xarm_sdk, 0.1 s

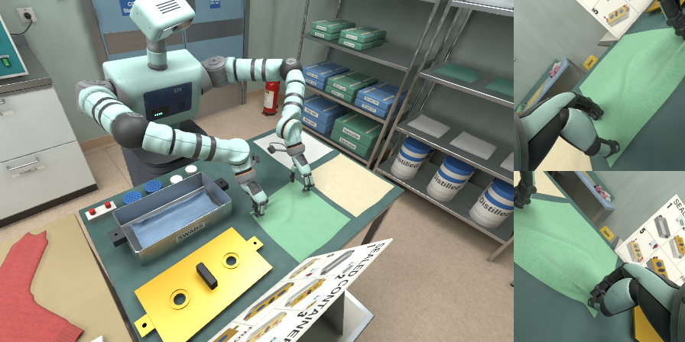R 630 25 856, 2 0 -100, 100 -2 2, 0, tips 13 32 104, 17 44 105, 3 44 105. L 625 224 859, 0 0 -100, -100 1 0, 48, tips 13 -9 104, 18 -69 105, 4 -70 105. Base. Camera 1041 -382 1517, -55 52 -65, 65 76 6
right.set_servo_cartesian([630.2, 25.1, 855.7, 178.9, 0.0, 89.1])
right.set_gripper_position(0)
right.move_thumb(13.0, 32.1, 103.7)
right.move_index(16.7, 44.0, 105.4)
right.move_middle(3.0, 44.1, 104.8)
left.set_servo_cartesian([625.0, 223.9, 858.6, -179.7, -0.1, -90.5])
left.set_gripper_position(507)
left.move_thumb(13.1, -8.8, 104.5)
left.move_index(18.1, -69.0, 105.3)
left.move_middle(3.6, -69.9, 105.0)
base.move(0.0, 0.0, 0.0)

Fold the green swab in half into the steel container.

right.set_servo_cartesian([630.3, 24.8, 854.1, 178.9, 0.1, 89.0])
right.move_thumb(14.4, 46.3, 98.4)
right.move_index(16.3, 33.3, 101.2)
right.move_middle(3.4, 39.8, 102.7)
left.set_servo_cartesian([624.9, 223.5, 856.6, -179.8, 0.0, -90.5])
left.set_gripper_position(505)
left.move_thumb(13.1, -8.4, 104.6)
left.move_index(18.1, -68.7, 105.3)
left.move_middle(3.6, -69.5, 105.0)
base.move(-0.1, -0.1, 0.0)
